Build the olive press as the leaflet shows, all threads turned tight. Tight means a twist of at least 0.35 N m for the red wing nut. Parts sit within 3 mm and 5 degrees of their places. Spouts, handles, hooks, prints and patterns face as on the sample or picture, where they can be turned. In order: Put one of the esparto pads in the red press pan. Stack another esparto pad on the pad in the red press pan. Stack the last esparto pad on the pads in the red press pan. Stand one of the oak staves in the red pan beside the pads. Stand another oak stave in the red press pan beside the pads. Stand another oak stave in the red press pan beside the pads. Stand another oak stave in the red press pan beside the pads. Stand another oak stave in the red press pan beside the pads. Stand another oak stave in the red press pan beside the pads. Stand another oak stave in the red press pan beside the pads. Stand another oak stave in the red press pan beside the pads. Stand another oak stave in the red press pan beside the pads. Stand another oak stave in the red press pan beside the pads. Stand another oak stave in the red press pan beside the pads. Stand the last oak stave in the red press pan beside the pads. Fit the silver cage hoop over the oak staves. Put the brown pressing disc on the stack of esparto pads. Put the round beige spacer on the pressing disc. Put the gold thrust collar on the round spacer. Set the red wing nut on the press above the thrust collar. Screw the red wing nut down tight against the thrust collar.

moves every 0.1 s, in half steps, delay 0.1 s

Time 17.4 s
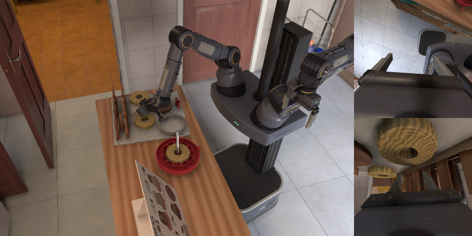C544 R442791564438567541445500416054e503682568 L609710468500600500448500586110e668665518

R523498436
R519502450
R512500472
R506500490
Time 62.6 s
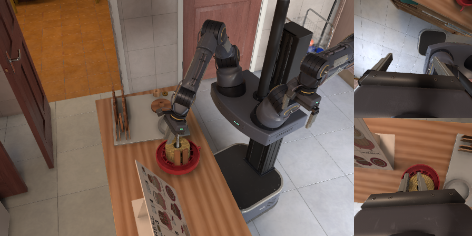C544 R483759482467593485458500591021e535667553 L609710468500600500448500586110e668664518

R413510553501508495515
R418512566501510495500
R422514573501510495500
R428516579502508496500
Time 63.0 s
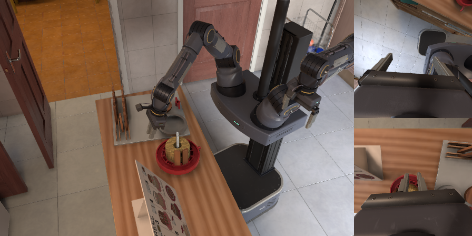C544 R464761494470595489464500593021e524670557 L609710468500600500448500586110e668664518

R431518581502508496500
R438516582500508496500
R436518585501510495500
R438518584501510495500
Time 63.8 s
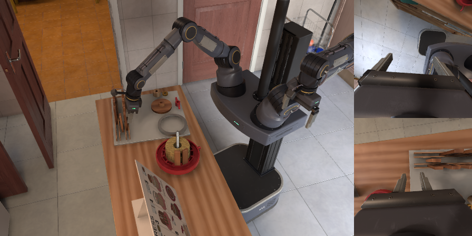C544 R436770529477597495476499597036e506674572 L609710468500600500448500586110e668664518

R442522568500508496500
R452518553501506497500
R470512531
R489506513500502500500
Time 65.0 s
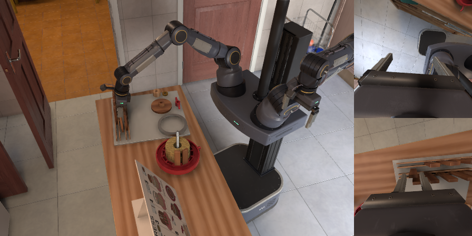C544 R424775543479598496482500598036e497682579 L609710468500600500448500586110e668664518

hold
R503516501500502500500
R503534501
R501542502500504500500
R501534502
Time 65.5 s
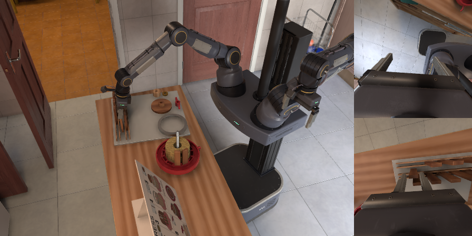C544 R424778543480598497482500598036e497683578 L609710468500600500448500586110e668664518

R501520502
R501508502
R501500502
hold
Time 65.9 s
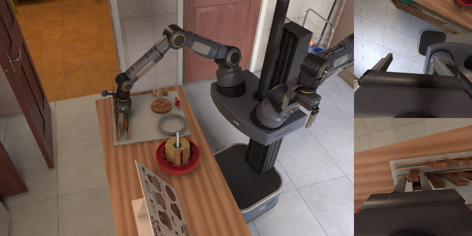C544 R424784543479598497484500599036e495686577 L609710468500600500448500586110e668664518

R503498501500500500464
hold
hold
hold
hold
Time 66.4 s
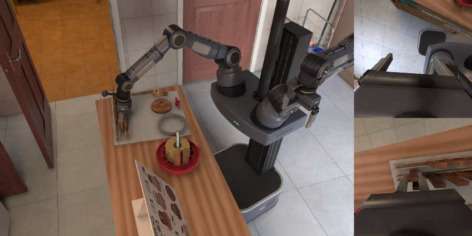C544 R424784543480598497484500599027e495686577 L609710468500600500448500586110e668664518

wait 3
R501472502
R500444500
R501428495498498501500
R505434485500492500500
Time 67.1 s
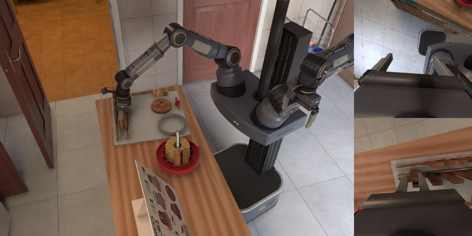C544 R424778543479598497484500599026e497683578 L609710468500600500448500586110e668664518

R513456463500480500500
R523480440500470500500
R541494439500462500500
R556496456500462500500
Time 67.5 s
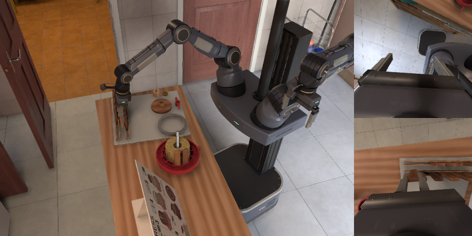C544 R427769535480598494471500596026e499680577 L609710468500600500448500586110e668664518

R569494472500462500500
R579496480499462498500e520468523
R582498483499462498500e519468526
R582498485500462500500
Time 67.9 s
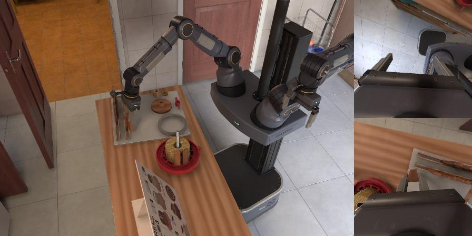C544 R440768527483598489445500583026e504674579 L609710468500600500448500586110e668664518

R583498484500462500500
R583498484500462500500
R583498484500462500500
R584498486499464498500
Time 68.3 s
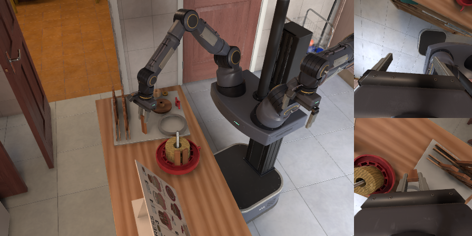C544 R458768523486598484423500564026e509668583 L609710468500600500448500586110e668664518

R583498487499464498500
R584498486500462500500
R583500484500460500500
R583500484502462499500
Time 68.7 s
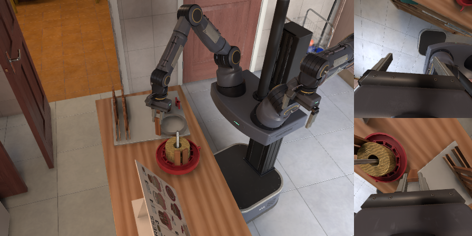C544 R476768520491598481409500541026e513664586 L609710468500600500448500586110e668664518

R579502480502464499500
R573506474500464500500
R557510472500468500500
R544510472500474500500
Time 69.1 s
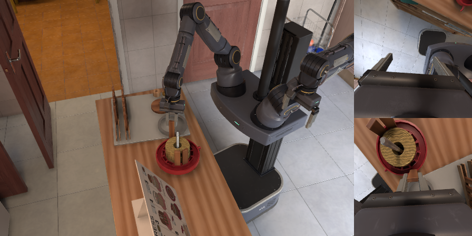C544 R492769515497598480401500514026e515662585 L609710468500600500448500586110e668664518

R525506483499486498500
hold
R501500502
hold
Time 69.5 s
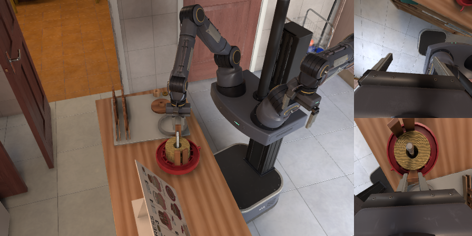C544 R498770511500598479400500502026e514664582 L609710468500600500448500586110e668664518

hold
hold
R499498503
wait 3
R499500503
R499504505
R499508505
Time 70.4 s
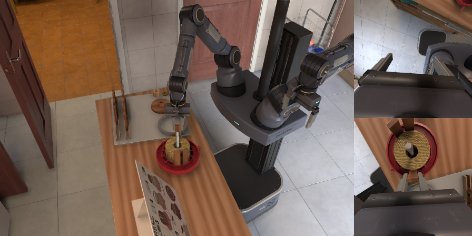C544 R498771511500598479400500502026e514664582 L609710468500600500448500586110e668664518

R500508504
R501508502
R501508502
R501508502
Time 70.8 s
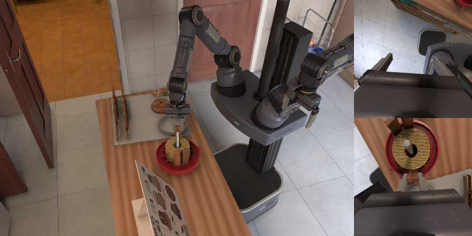C544 R498772512500598479400500502026e513664581 L609710468500600500448500586110e668664518

R501510502
R501508502501500502500
R501508502
R499508503
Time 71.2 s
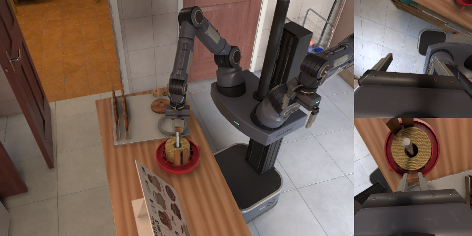C544 R498775511500598479400500502026e513665580 L609710468500600500448500586110e668664518

R499510503
R499506503
hold
hold
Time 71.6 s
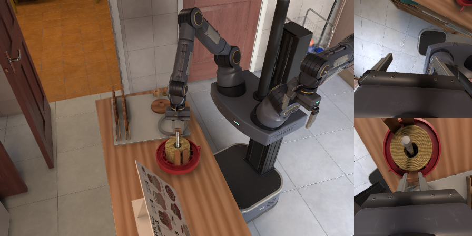C544 R498777511500598480400500502026e512666579 L609710468500600500448500586110e668664518

R499500503500500500511
hold
hold
R501498502
R501494506
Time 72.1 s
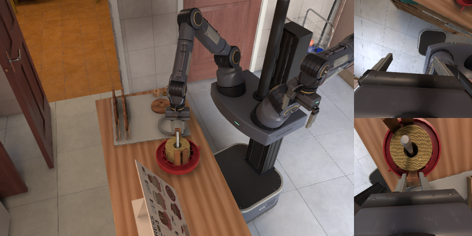C544 R498777512500598479400501503037e512666579 L609710468500600500448500586110e668664518

R502480527
R498466552501500502488
R481462567501498502500
R457466569503494501500
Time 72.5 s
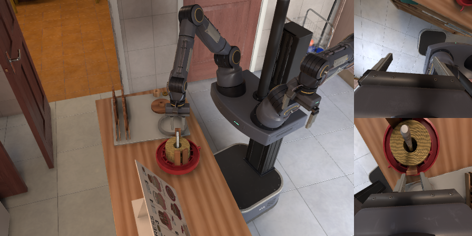C544 R497773517499598480400500503037e514663585 L609710468500600500448500586110e668664518

R427482558506492499500
R407498542509492499500
R398508536510490501500
R394508536510490501500
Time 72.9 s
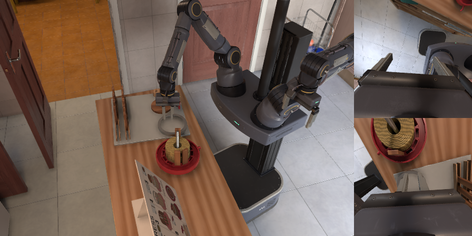C544 R483769529500599484400500498025e511663594 L609710468500600500448500586110e668664518

R398508536510490501500
R396506537508490502500
R394506536508490502500
R397506534508490502500
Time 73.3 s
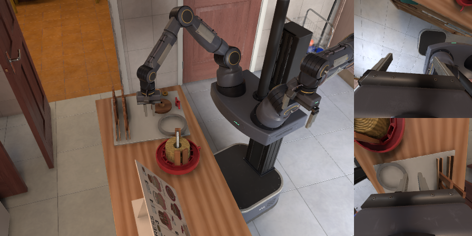C544 R461771537501600491401500490025e502672594 L609710468500600500448500586110e668664518

R397510534510490501500
R398512536510492501500
R416514530508492502500
R440512521505494504500
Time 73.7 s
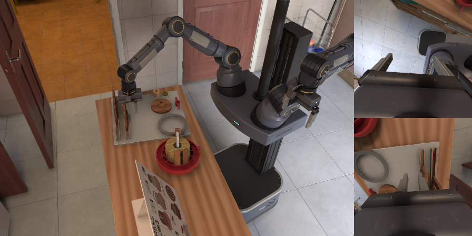C544 R438773544502600498402501483025e493683591 L609710468500600500448500586110e668664518

R469508511
hold
hold
hold
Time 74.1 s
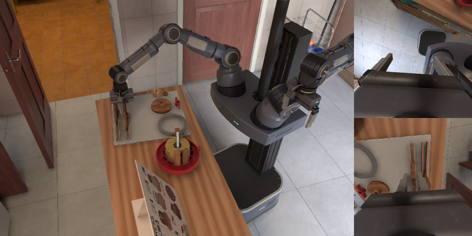C544 R430775547500600500402500480025e490689590 L609710468500600500448500586110e668664518

hold
hold
R502496499
hold
hold
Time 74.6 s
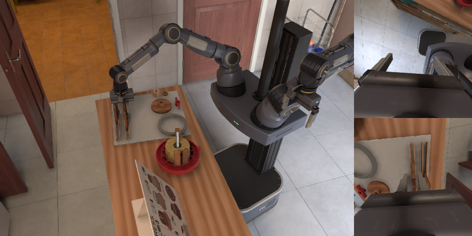C544 R430775546500600500402500480025e490689590 L609710468500600500448500586110e668664518

hold
R501516502
R500530500
R500536500502502499500
R502528499
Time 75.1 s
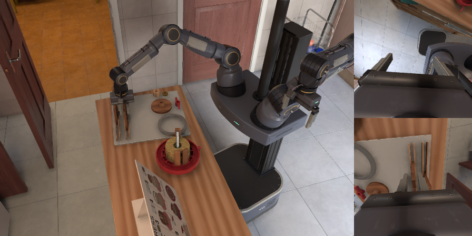C544 R430778546500600500402500480025e489691589 L609710468500600500448500586110e668664518

R503518501
R503508501
R501502502
hold
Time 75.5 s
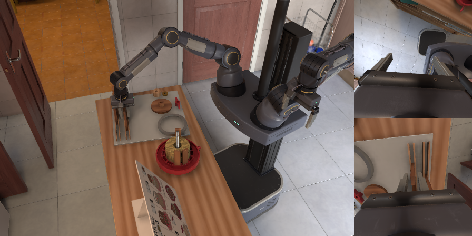C544 R430783546500600500402500481025e488693588 L609710468500600500448500586110e668664518

R501498502498500501475
hold
R503498501500500500500
hold
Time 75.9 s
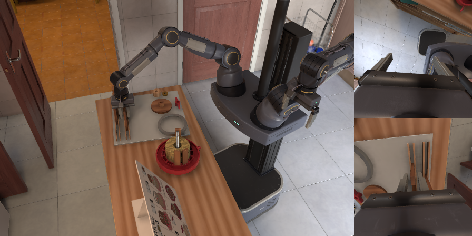C544 R430783546500600500402500481023e488693589 L609710468500600500448500586110e668664518

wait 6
R501500502
hold
hold
R501474502
R501450502
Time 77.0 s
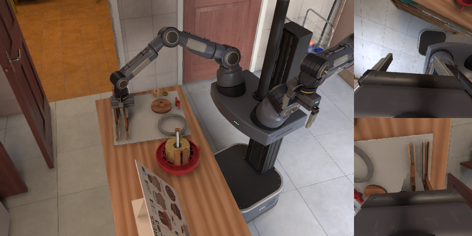C544 R430783546500600500402500481010e488693589 L609710468500600500448500586110e668664518

R502430499
R508434493500498500500
R529454467500490500500
R550478439500480500500
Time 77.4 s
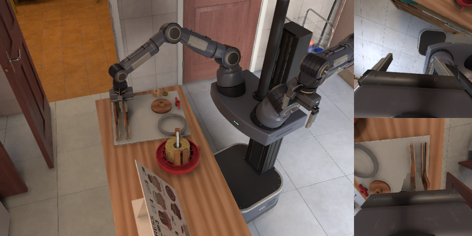C544 R431771546500600500402500480010e491687589 L609710468500600500448500586110e668664518

R562494423500474500500
R564496419500474500500
R564496419500474500500
R564496419500472500500
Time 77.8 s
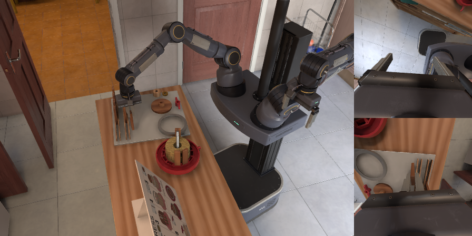C544 R442768530500600500407500464010e494684583 L609710468500600500448500586110e668664518

R564496419500472500500
R564496419498474501500
R564496419498474501500
R566498418499472498500
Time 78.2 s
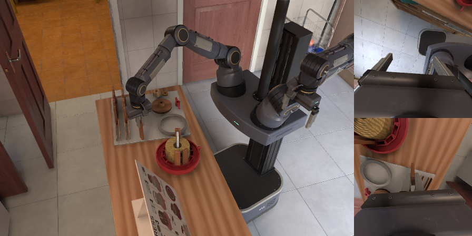C544 R455768513500600500416500446010e498684574 L609710468500600500448500586110e668664518

R564498419500472500500
R564498422500474500500
R566498418500474500500
R564500422498474501500
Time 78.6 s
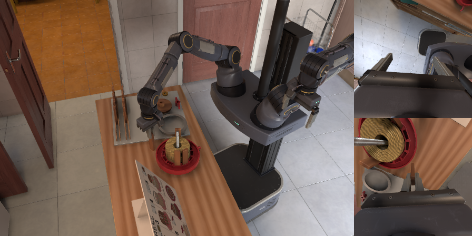C544 R469767495500600500428500430010e503687562 L609710468500600500448500586110e668664518

R564502435498474501500
R565506456500476500500
R556510481500482500500
R546510499499486498500
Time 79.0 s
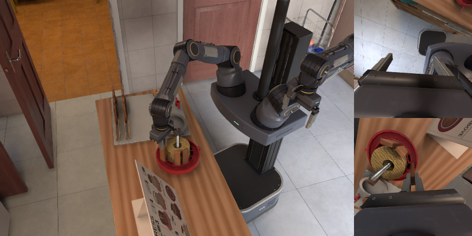C544 R483768481499600500443500418010e508690552 L609710468500600500448500586110e668664518

R526504506
hold
R502500503500500500500
hold
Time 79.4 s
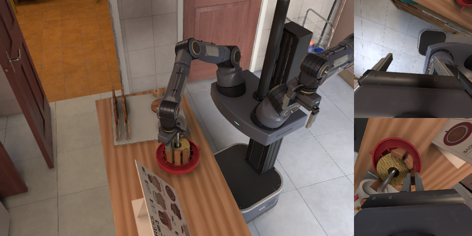C544 R489770480500600500448500415010e509688552 L609710468500600500448500586110e668664518

hold
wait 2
R499496503
R498496504
hold
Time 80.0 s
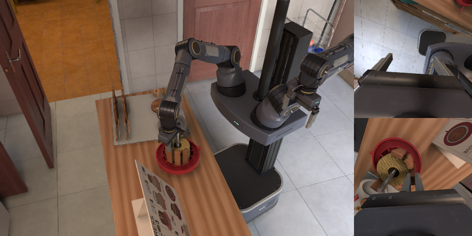C544 R489770480500600500448500414010e509688552 L609710468500600500448500586110e668664518

hold
hold
R501500502
R503504501
R504508502
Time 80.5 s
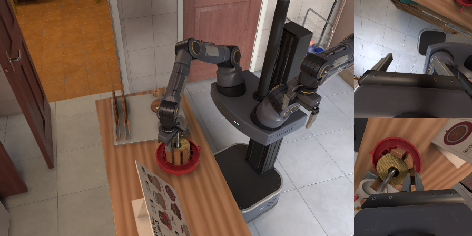C544 R489770480500600500448500415010e509688552 L609710468500600500448500586110e668664518

R502508503
R499508503
R499508503
R502508503
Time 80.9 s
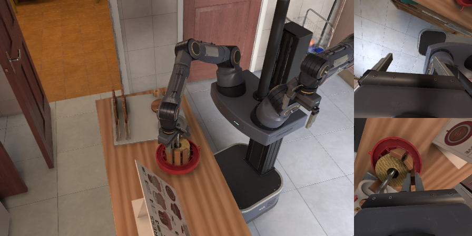C544 R489772480500600500448500415010e509689552 L609710468500600500448500586110e668664518

R502508503
R502508503
R502510503
R501510502
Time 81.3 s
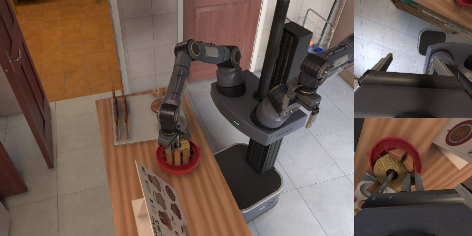C544 R489774480500600500448500415010e509690552 L609710468500600500448500586110e668664518

R499508503
R500504504
hold
hold
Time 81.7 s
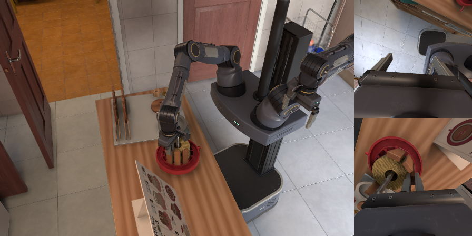C544 R489776480500600500448500415010e508691551 L609710468500600500448500586110e668664518

hold
hold
R501498502500500500511
hold
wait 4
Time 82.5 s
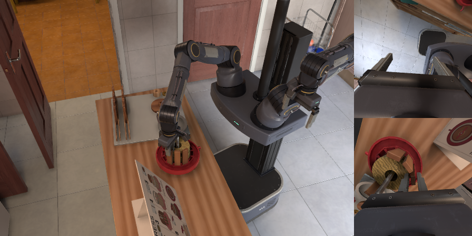C544 R489776480500600500448500415021e508691551 L609710468500600500448500586110e668664518

R490492510
R469478522
R449466539500502500504
R434464554500506500500e470488545
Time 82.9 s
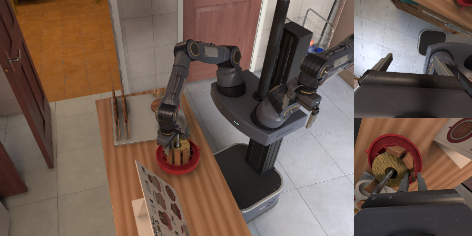C544 R486774482500600500448500415021e507690553 L610710468500600500448500586110e668664518

R430474570500514500500
R436490581500522500500
R440500585500526500500
R443504586500528500500
